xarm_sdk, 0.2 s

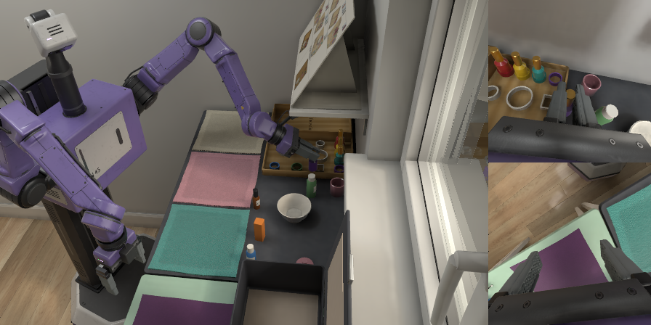R 427 -284 889, 0 0 -100, 0 100 0, 94. L 655 348 868, 79 31 -53, 37 -93 0, 15. Base. Camera 1075 -710 1829, -41 63 -66, 87 49 -7
right.set_servo_cartesian([426.9, -284.3, 889.3, 180.0, 0.0, 180.0])
right.set_gripper_position(850)
left.set_servo_cartesian([655.4, 348.1, 868.1, 179.7, -58.0, 21.9])
left.set_gripper_position(136)
base.move(0.0, 0.0, 0.0)

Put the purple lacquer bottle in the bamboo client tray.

right.set_servo_cartesian([426.9, -284.5, 889.2, 180.0, 0.0, 180.0])
left.set_servo_cartesian([686.1, 380.6, 863.2, 179.8, -58.0, 22.8])
left.set_gripper_position(112)
base.move(-0.1, 0.0, 0.0)
